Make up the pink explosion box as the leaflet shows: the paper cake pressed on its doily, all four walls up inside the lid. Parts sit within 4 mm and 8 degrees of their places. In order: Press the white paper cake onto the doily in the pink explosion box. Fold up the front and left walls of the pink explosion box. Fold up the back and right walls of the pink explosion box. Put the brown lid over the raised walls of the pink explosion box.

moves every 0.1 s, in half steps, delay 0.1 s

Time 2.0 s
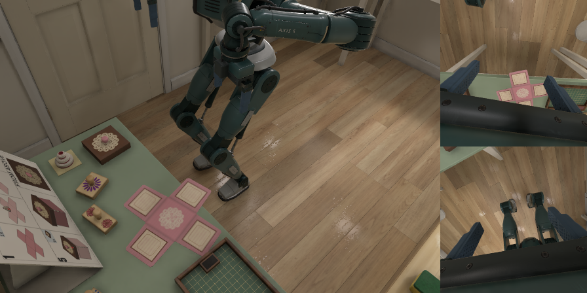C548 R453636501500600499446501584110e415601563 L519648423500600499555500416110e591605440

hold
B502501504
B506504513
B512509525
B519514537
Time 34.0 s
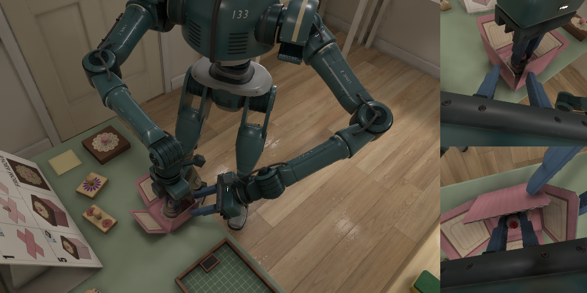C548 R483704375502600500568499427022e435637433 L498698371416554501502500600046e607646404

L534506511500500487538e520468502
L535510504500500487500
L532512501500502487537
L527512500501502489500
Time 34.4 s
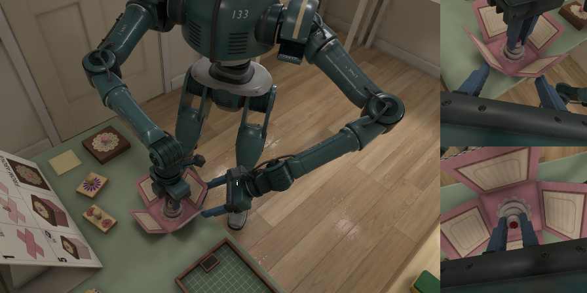C548 R483704375502600500568499427022e435637433 L506699374420560501501500600082e612641406

L520510498500500494500
L512506498
hold
hold
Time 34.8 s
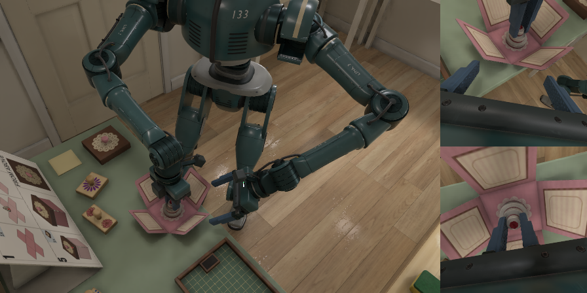C548 R483704375502600500568499427022e435637433 L511701374423564501501500600110e614639407

L499500498
R500506500
R500504500
R500500500500500500520
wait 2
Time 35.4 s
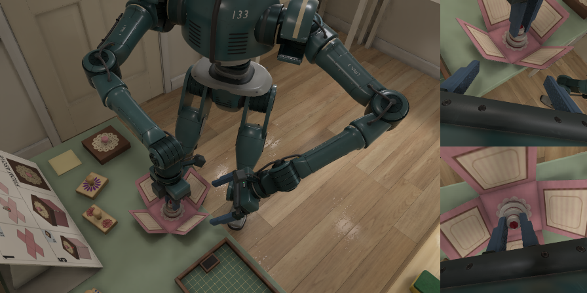C548 R483704375501600500568499427026e435637433 L511701374423564501502500600110e614639407

R500498500
hold
hold
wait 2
R500496500
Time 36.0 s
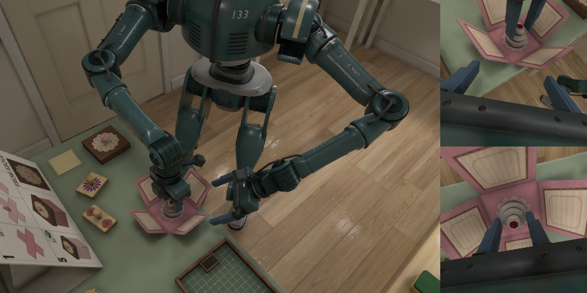C548 R483704375502600500568499427042e435637433 L511701374423564501502500600110e614639407

R500488500
R500476500
R500456500
R497436503
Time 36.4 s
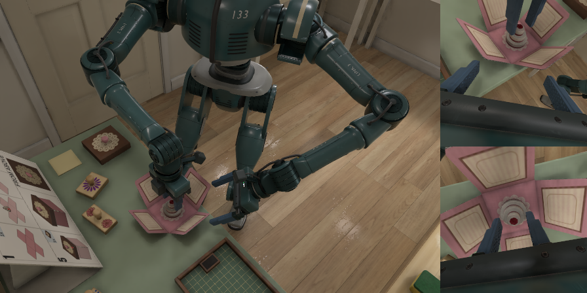C548 R483700375501600500568499427042e434635433 L511701374423564501502500600110e614639407

R482428518
R463430536502500499505
R443454553
R432478564
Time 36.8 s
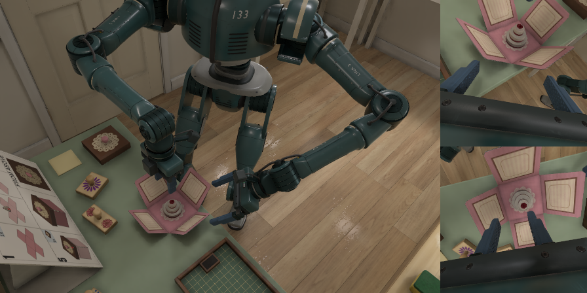C548 R477685380502600500568499427047e427628435 L511701374423564502502500600110e614639407

R426496572501500502500
R426502572
R424506573
R424508573502500499503
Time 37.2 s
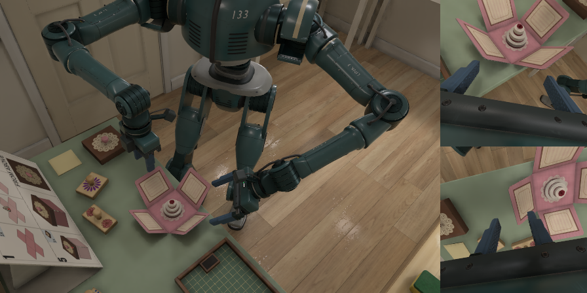C548 R461683396501600499568499427047e409626447 L511701374423564502502500600110e614639407

R424508573
R426508572502500501495e442494580
R426508572
R426508572
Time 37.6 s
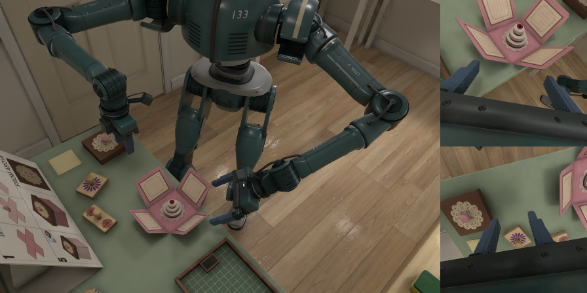C548 R445685411500600499568499427045e394626464 L511701374423564502502500600110e614639407

R426508572
R429512569
R438520558
R453526545
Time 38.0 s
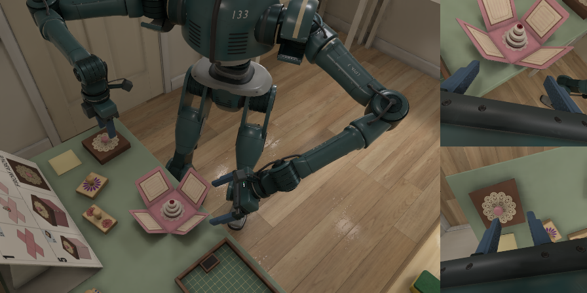C548 R429687427500600500568499427045e385626486 L511701374423564502502500600110e614639407

R474528525 L500500500
R492524507
R500514500
hold
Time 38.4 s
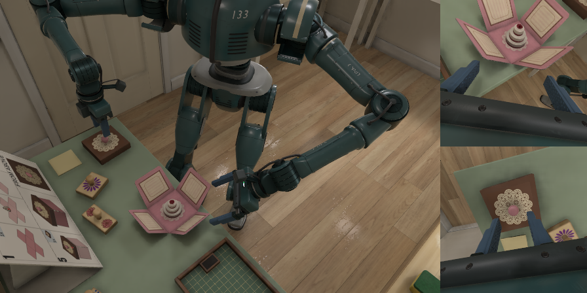C548 R424693431500600500568500427045e383627494 L511701374423564501502500600110e614639407

hold
hold
R499508498500500500503
R498516499500500500494
R498526501
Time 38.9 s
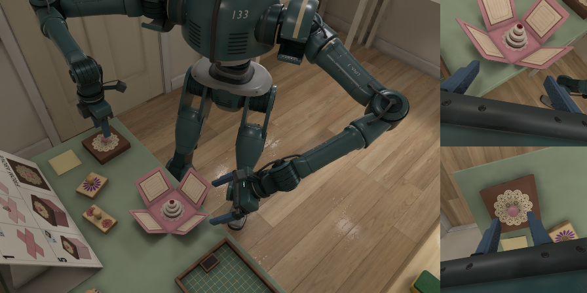C548 R424693431500600500568500427046e383628494 L511701374423564501502500600110e614639407

R498532501498500501494
R498534501
R498530501
R500526500500500500494
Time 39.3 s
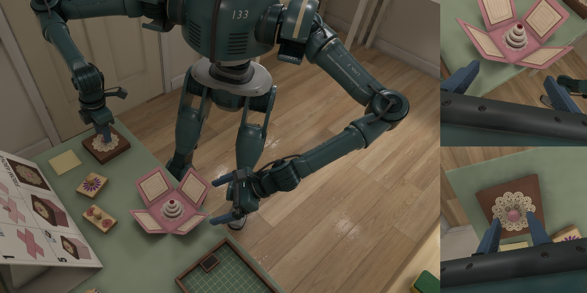C548 R423700431500600499568500427042e384630494 L511701374423564501502500600110e614639407

R500520500
R500510500500500500494
R500502500500500500496
hold
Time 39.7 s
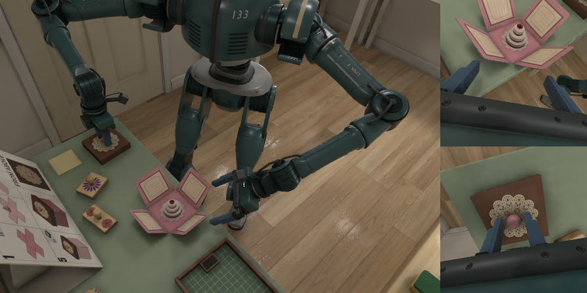C548 R423704431500600500568500427035e384631493 L511701374423564501502500600110e614639407

R500500500500500500494
hold
R500500500500500500494
hold
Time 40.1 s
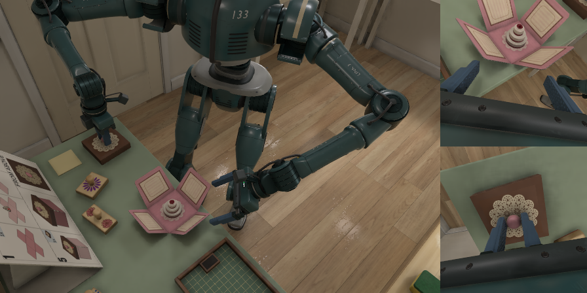C548 R423704431500600500568500427026e384631493 L511701374423564501502500600110e614639407

R500500500500500500494
hold
R500500500500500500494
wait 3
R500488500499500498500
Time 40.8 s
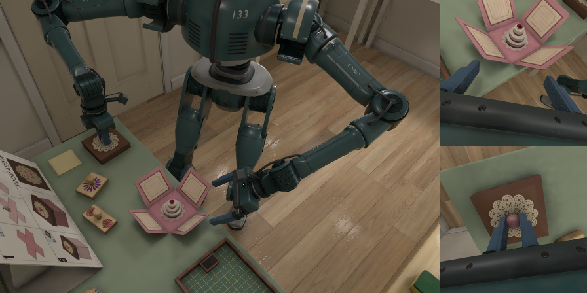C548 R423704431500600500568500427021e384631493 L511701374423564501502500600110e614639407

R502476499e499486502
R505456494501500496500e497480503
R509442483502500491500e500478492
R525442457502502485500e503484470
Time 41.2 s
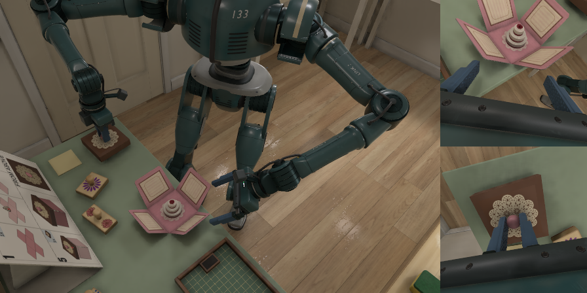C548 R424699431502600499568498427021e384629494 L511701374423564501502500600110e614639407

R540450432500502479500e512492442
R548460415501502477500e518500428
R549470412501502475500
R551474412499502475500
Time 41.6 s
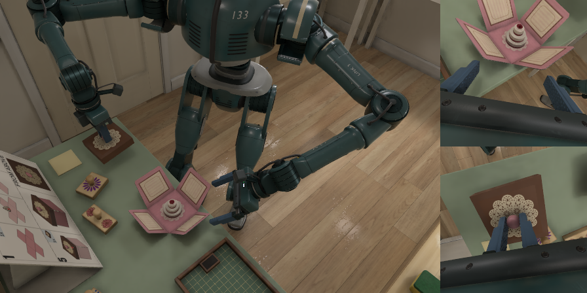C548 R431688417516599500566490426021e386627483 L511701374423564501502500600110e614639407

R550474410499502475500
R550474410499502475500
R550474410497502476500
R550474410497502476500
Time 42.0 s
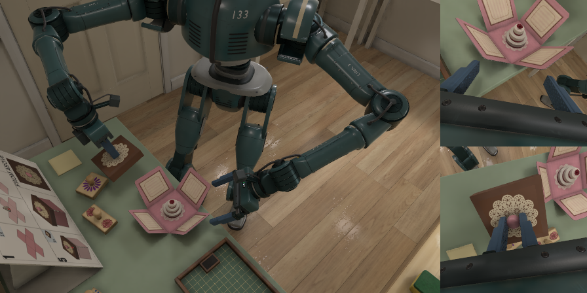C548 R442682398535594500562477425021e393629467 L511701374423564501502500600110e614639407

R549476412498502478500
R542490425498502480500
R531506443499502484500
R516518468499502490500
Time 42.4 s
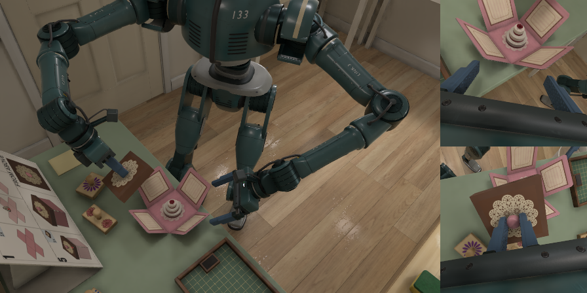C548 R453677379550586499556466425021e404631452 L511701374423564501502500600110e614639407

R505520488
R500514500498500499500
hold
hold
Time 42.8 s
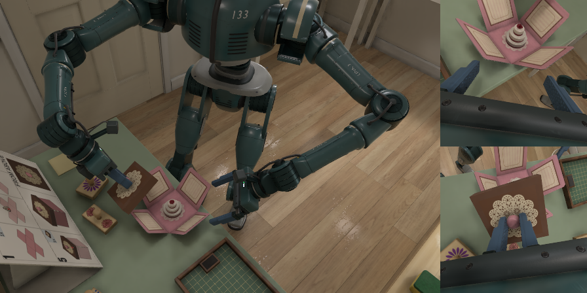C548 R455681375555584498554463425021e407634449 L511701374423564501502500600110e614639407

hold
R500506500 L498502499
R500516500 L494504500
R500528500502500499500
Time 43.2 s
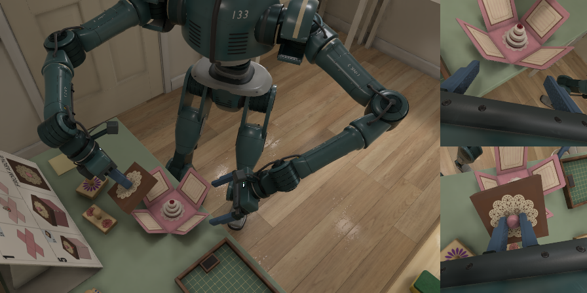C548 R455682375555584498554463425021e407634450 L510701374423564501502500600110e614639407

R500534500
R500530500
R500518500 L499500498500500500491
R506508498 L498500499
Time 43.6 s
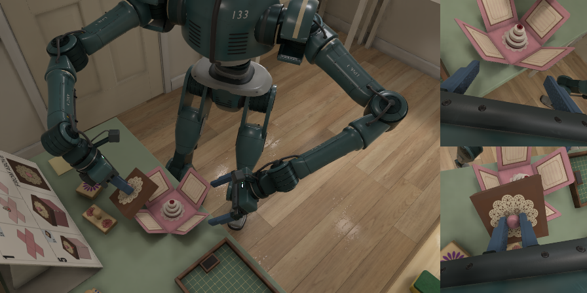C548 R455688375555584499554463424021e408637449 L510701374423564502502500600109e613640406

R510500499 L494500500500500500487
R513496500501500502500 L492500500
R515494500 L490498501500500500493
R518494499 L490498501
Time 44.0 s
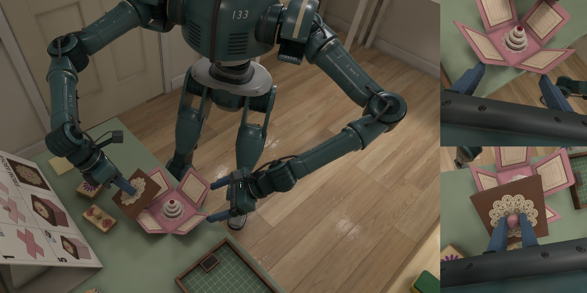C548 R457688375554584499554464424021e409637449 L508701374423564502502500600088e612640406

R518494499501500502500 L491498498501500502494
R519494501 L492496500
R519492501499500504500 L494494500499500504493
R519488501499500504500 L492492500500500506500
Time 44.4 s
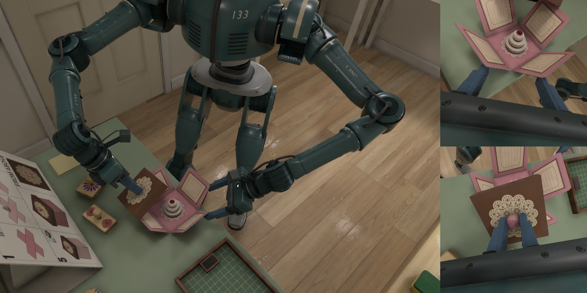C548 R461687375553585499555465424021e410637448 L506701374422563502502499600075e611640405

R520488498501500504500 L494492500500498506493
R523488499502500506500 L492492500500500506500
R525488499500500506500 L492492500500500506490
R525488499500500506500 L490494501500500506500
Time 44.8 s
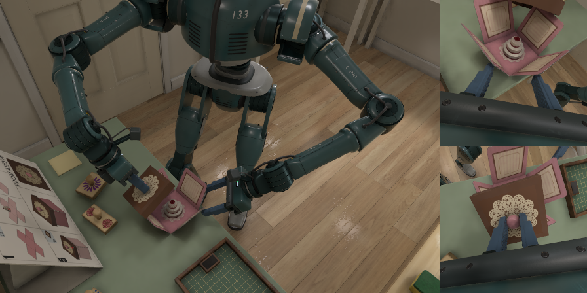C548 R466684375549587499556467424021e411634446 L505699374419559501502500600061e611641406

R525490499500500506500 L487496500500500506491
R527490498500500508500 L485500500500500506500
R527492498500500508500 L484498501500500506500
R525494501500500508500 L479498500500500506500
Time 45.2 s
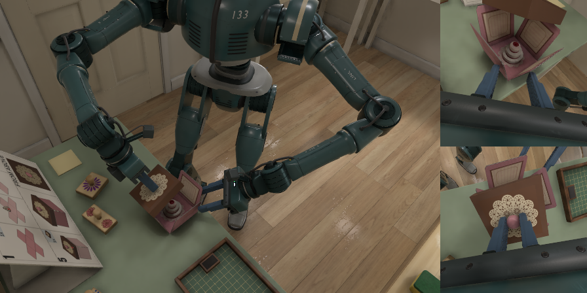C548 R472682374544590499558471424021e414632443 L502698374417555501501500600048e611643406

R523496499500500508500 L477500501502500506500
R521496500500500506500 L477500501
R521498500500500506500 L479498500500500500506
R516498499500500506500 L482498501
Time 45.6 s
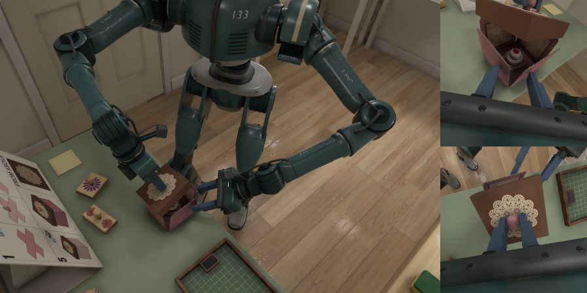C548 R477681374539592499560474424021e417630441 L497698374415553502502499600048e608646405

R514500498 L485500500500500500497
R508500500501500502500
L498500501500500500495
L500500500
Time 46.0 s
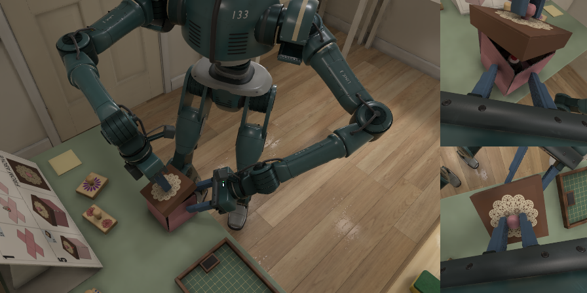C548 R479681374536593500560476424021e420629439 L495698374415553502502499600054e605646403

hold
hold
hold
R502502499499500504500
R504506499499500511500
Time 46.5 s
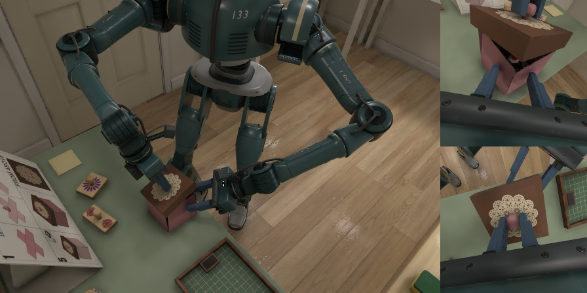C548 R479681374536593499560476424021e420629439 L495698374415553502502500600049e605646403

R510510499500502521500 L500500500500500500504
R513514500502504527500
R513512500501504523500
R508508500500502515500 L502500499500500500497
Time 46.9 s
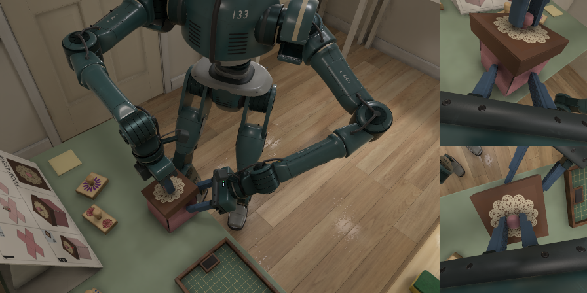C548 R481684374521598500562486423021e425626436 L495698374415553502502500600053e605646403

L506504500
R500502500501500502500 L513510500
R500500500 L515512500
L514510498
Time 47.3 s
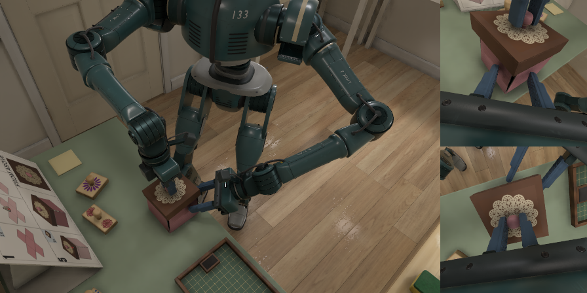C548 R482684374516599500562489422021e428625434 L497699374415553502502499600050e606646404

L508506500
hold
hold
R500502500499500504500
R502506499500500508500
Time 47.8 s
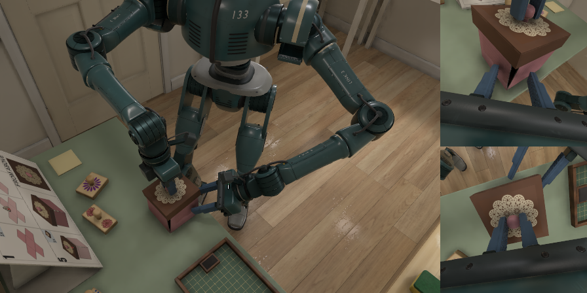C548 R482684374516599500562489422021e428625434 L498700374415553502502499600050e607647405

R504510501500500515500
R504512501501500518500
R504510501501500516500
R502508499499500511500
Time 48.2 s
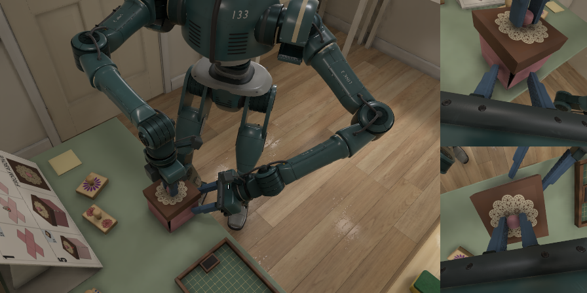C548 R483686374506600500563496422021e432624433 L498700374415553502502499600050e607647405

R500508500500500506500
R500508500
hold
R501506502 L500500500
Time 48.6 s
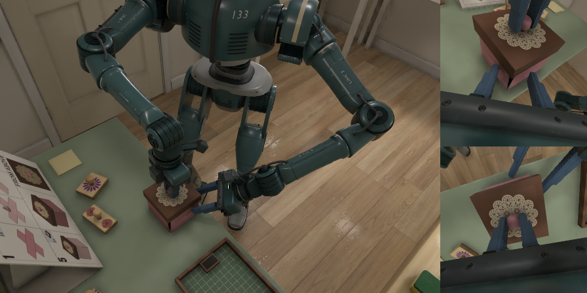C548 R483688374501600500563500422021e435623432 L498700374415553502502500600050e607647405

hold
hold
R500502500 L508494500
R500500500502500499521 L521486500500500500505
L539470499
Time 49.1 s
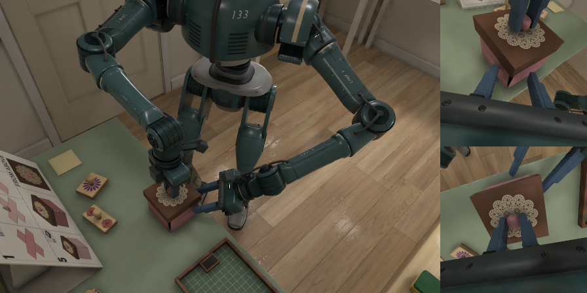C548 R483687374501600500563500422022e435623432 L499699374415553502502499600050e608647405

R502498501499500498500 L552456499500500500516
L552444499
R500496500 L542442500500500500519
R500492500 L527454500
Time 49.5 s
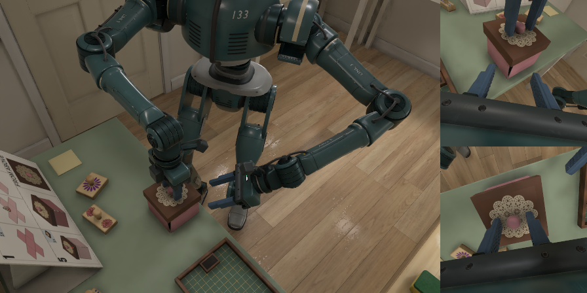C548 R483687375501600500563499422042e434624432 L510689374415553501501500600065e617641410

R500482500 L516470499
R500468500 L506486500
R501452502500500500514 L502496499
R509438508
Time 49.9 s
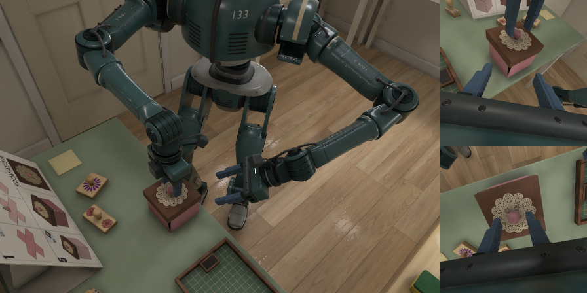C548 R483682375501600500563499422042e434621432 L513683374415553501501500600070e621638412

R517432516500500500520
R520440519
R520452517500500500506
R515468514
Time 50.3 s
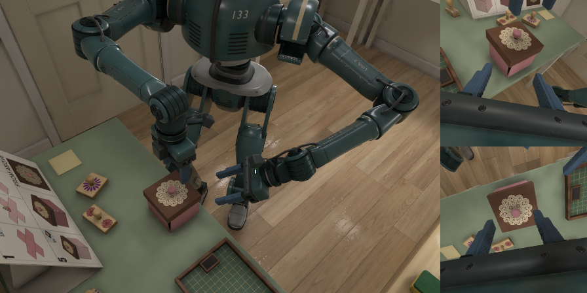C548 R487668378501600500563499422070e434614432 L513684374415553501501500600070e621638412

R509480508
R505492503
R502498501
hold
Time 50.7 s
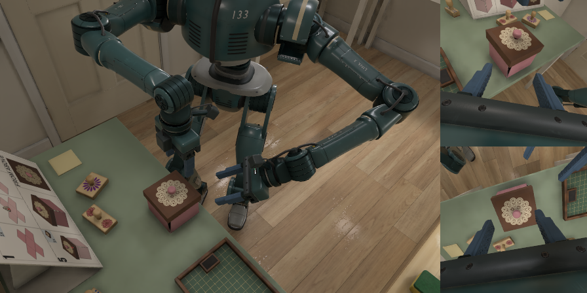C548 R489665379501600500563499422070e434612433 L513684374415553501501500600070e621638412

hold
hold
hold
hold
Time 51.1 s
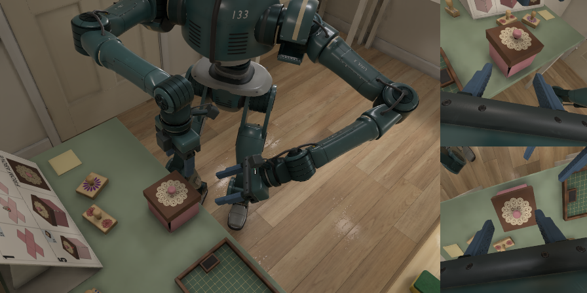C548 R489665380501600500563499422070e434612433 L513684374415553501501500600070e621638412

hold
hold
hold
hold
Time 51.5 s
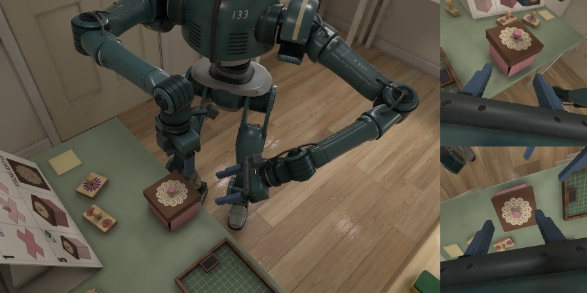C548 R489665380501600500563499422070e434612433 L513684374415553501501500600070e621638412

done
